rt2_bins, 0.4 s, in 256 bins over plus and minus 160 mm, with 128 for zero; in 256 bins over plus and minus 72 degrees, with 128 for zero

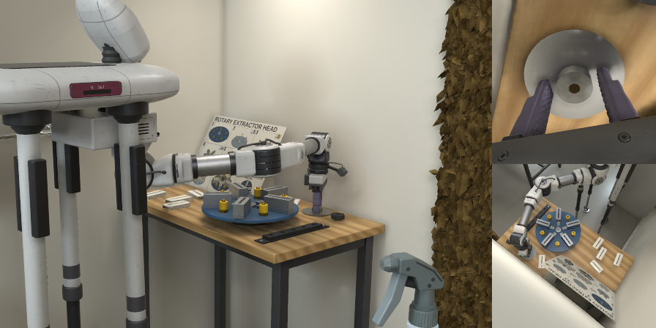R 877 -140 17, 0 0 -100, -86 -51 0, 48. Base. Camera -824 -1472 595, 70 69 -20, 70 -71 1

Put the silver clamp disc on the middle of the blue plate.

0 128 128 131 128 128 128 253 128 128 128
